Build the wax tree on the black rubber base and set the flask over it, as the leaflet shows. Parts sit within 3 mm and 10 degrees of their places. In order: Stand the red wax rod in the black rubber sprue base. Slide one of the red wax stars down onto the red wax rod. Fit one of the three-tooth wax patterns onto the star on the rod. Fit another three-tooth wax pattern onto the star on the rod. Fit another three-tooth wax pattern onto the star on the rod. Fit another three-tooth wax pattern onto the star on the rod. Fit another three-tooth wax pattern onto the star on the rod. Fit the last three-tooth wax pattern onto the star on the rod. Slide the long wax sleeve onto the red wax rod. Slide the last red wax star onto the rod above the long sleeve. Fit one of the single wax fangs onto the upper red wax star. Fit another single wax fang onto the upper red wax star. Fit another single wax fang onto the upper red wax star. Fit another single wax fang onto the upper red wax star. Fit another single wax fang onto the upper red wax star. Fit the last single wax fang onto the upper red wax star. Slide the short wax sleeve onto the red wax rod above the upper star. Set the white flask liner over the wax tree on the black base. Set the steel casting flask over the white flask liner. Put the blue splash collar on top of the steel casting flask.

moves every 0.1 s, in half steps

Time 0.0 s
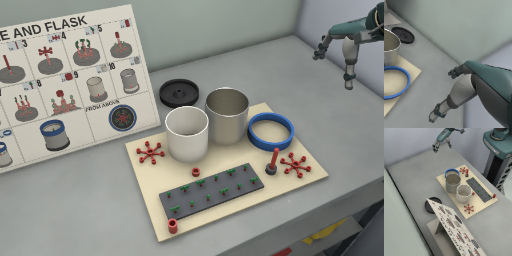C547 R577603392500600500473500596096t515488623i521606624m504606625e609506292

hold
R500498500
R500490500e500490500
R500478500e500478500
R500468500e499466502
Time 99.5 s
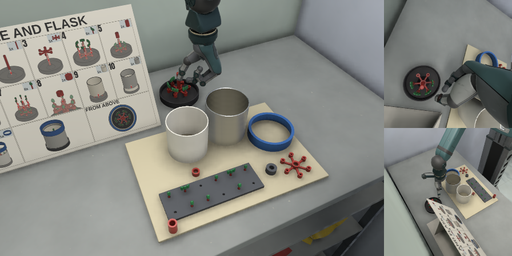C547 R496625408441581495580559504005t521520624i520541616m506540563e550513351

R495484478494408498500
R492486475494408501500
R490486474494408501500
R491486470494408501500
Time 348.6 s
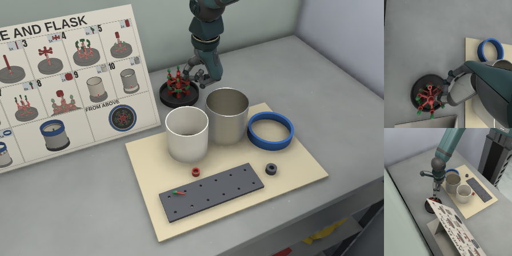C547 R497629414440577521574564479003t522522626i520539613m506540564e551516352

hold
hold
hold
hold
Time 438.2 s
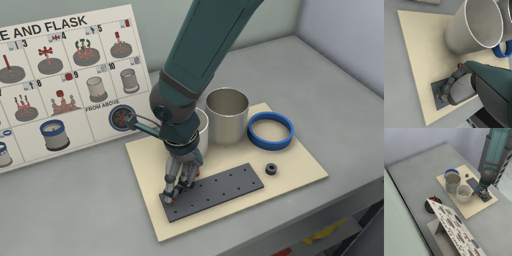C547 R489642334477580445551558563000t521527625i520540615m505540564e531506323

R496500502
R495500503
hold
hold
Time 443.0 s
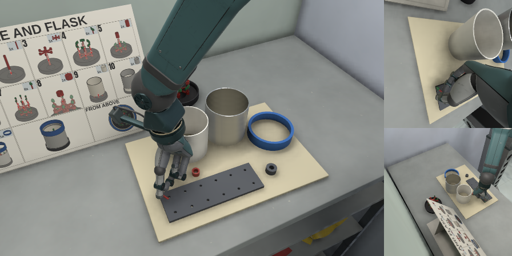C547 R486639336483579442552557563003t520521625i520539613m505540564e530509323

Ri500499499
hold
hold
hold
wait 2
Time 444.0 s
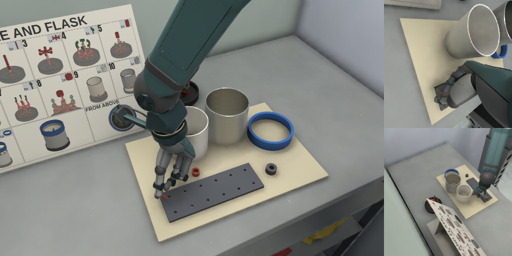C547 R486639336478581445559556558006t521519625i520538612m505540564e531508323

R508500499508540496500
R508500496508542496500
R508502496508540496500
R507502498505534497500
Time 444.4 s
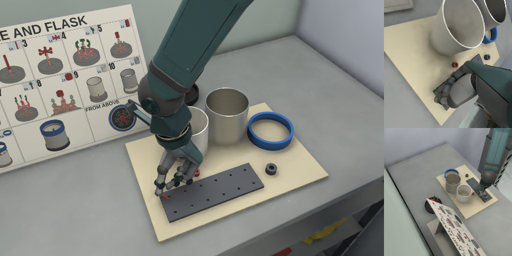C547 R487640336466584458575551542006t521519625i520538612m505540564e531507322

R504500498504526498500
R501500498504518498500
R501502498501510498500
R501504498500504500500
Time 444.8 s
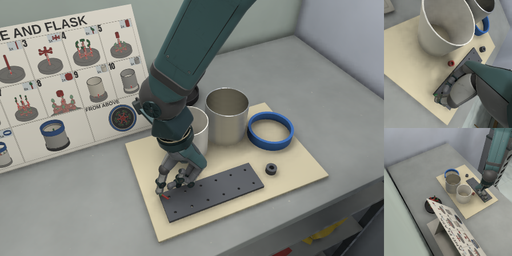C547 R488640336462586466581549532006t521519625i520538612m505540564e531506322

hold
R500500500500500500500
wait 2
R500502500
hold
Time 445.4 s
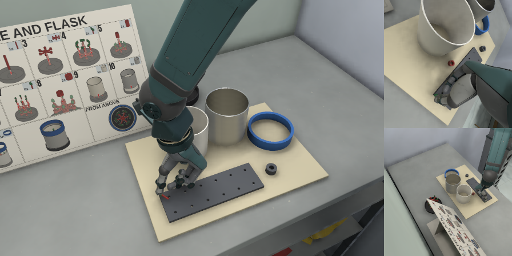C547 R488640336461586466581549531006t521519625i520538612m505540564e531507322

R500504500
hold
R499504502
hold
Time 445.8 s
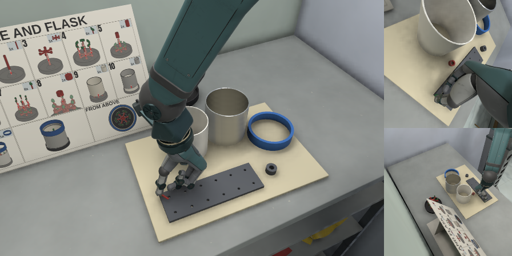C547 R488641336461586466581549531006t521519625i520538612m505540564e530507322

R502502501
R503500503t500499500
R503500503500502500500t500498501
R503498503t500499501
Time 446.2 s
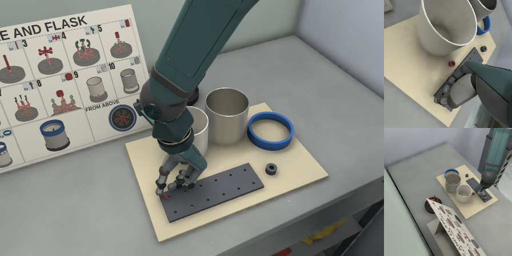C547 R488641337461586466581549531007t520518625i520538612m505540564e530507322

R503498503
R502498504
R502500504t500501499
R503500503500502500500
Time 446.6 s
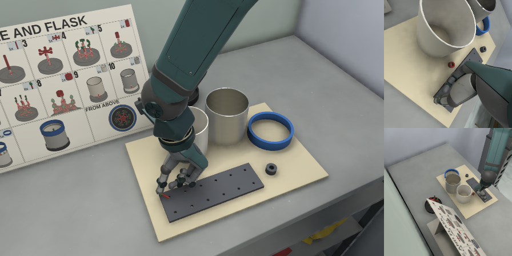C547 R488641337461586466582549531007t520517626i520538612m505540564e531507322

R503500503t500501499
R503498503t500501500
R503500503t500501500
R503500503t500501500
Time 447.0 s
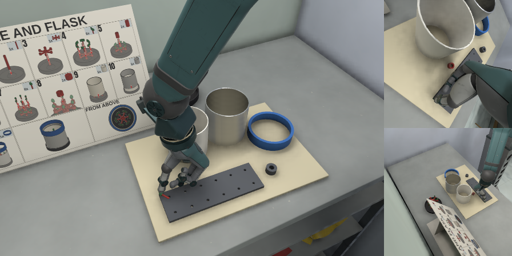C547 R489641338461586467582549530006t520518625i520538612m505540564e531507323

R503500503
R503500503500502500500
hold
hold
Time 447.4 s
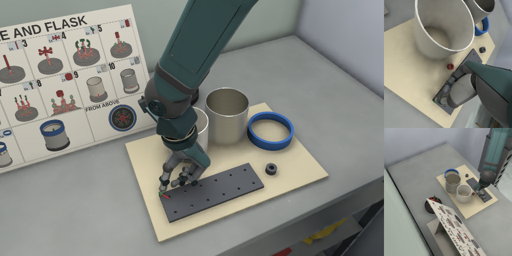C547 R490641338461586467582549529006t521518625i520538612m505540564e531507323

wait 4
R500496500
R498494499500498500500
R495496493
R492498491500498500500
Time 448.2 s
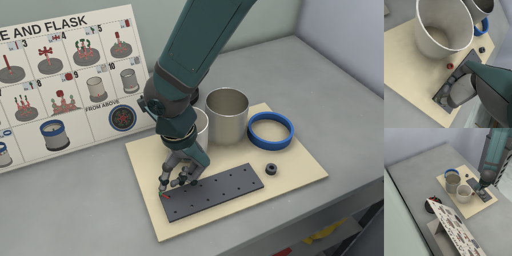C547 R489640338461586467582549530006t521518625i520538612m505540564e531506323

R492500491500498500500
R495502493500498500500
hold
R500504500
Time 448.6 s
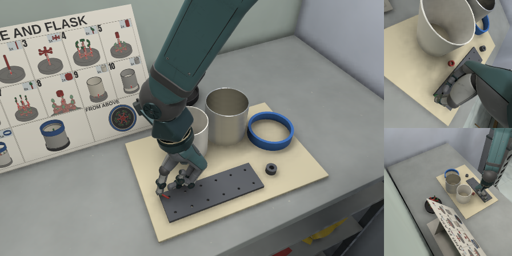C547 R488641336461586466582549531006t521518625i520538612m505540564e530507322

hold
R500504500
hold
R503502500
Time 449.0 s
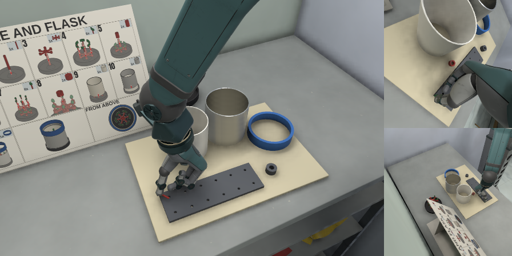C547 R488641336461586466582549531006t520518625i520538612m505540564e530507322

Rt500498500
R503500500
Rt500499501
R503500500t500501501
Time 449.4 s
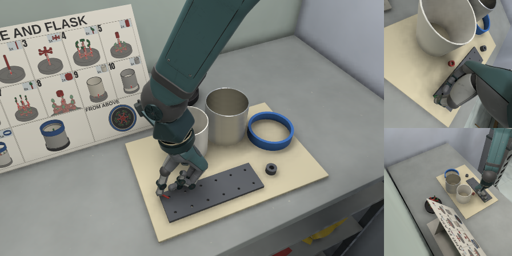C547 R488641336461586466582549531008t520516625i520538612m505540564e530507322

R503500503t500501500
hold
R503500503
R503500503500502500500
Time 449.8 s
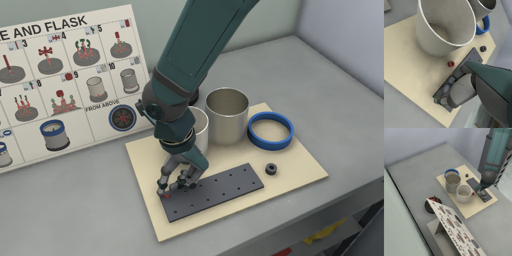C547 R489641337461586466581549531007t520517625i520538612m505540564e531507322

R502498504t501499500
Rt502499500
Rt502498500
R502500501t500501500
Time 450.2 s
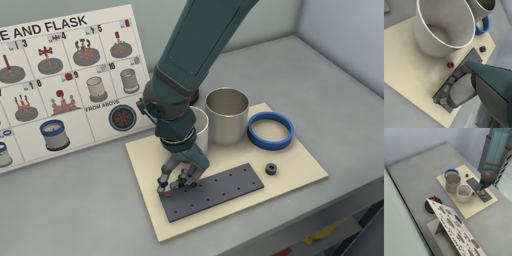C547 R489641337461586467582549530008t522516625i520538612m505540564e531507322

Rt499502500
hold
hold
Rt500502500
R502500501
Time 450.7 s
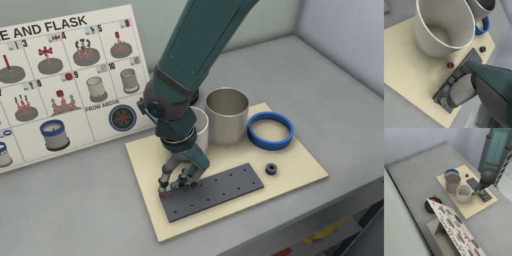C547 R489641337461586467582549530006t521518625i520538612m505540564e531507323

R503500503
R503500503500502500500
R503498503
R504498501
